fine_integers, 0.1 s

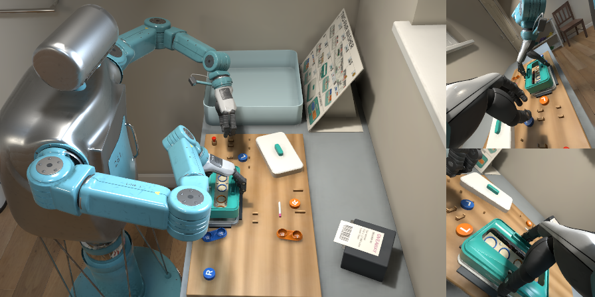R 420 -3 84, 0 0 -100, 100 0 0, 96, tips 15 -15 122, 21 103 125, 4 100 125. L 422 198 129, 0 -25 -97, -41 88 -22, 19, tips 15 -30 124, 24 -64 126, 7 -64 125. Base. Camera 513 -891 1067, -7 73 -68, 100 5 -5
41975,-277,8372,-22239,-22172,-7,9600,1482,-1486,12186,2105,10264,12512,393,9991,12547,42222,19832,12944,6458,-29953,3747,1891,1548,-2990,12412,2367,-6379,12568,654,-6381,12539,0,0,0

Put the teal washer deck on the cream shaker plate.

41943,-237,7914,-22228,-22206,22,8641,1576,2194,12578,2017,8091,12896,428,8784,12545,42235,19805,12927,6459,-29948,3753,1881,1548,-2958,12413,2423,-6400,12574,644,-6407,12514,-4,-12,-2
